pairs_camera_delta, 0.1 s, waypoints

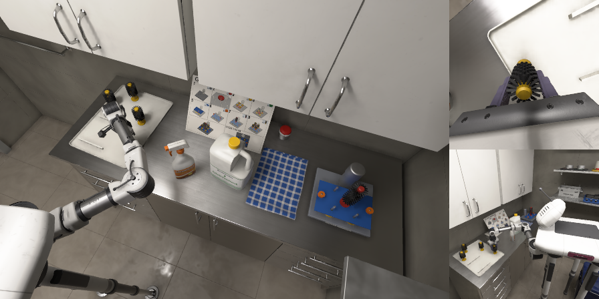R -470 -41 1242, -3 54 84, -81 -50 29, 51. Base. Camera 1124, 3 -53 -85

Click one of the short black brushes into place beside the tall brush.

position x=+11 y=-21 z=-34 rotation rx=+6.4 ry=+2.1 rz=-1.1 grip=-11 | base forward=+0 left=+1 turn_left=+0.0
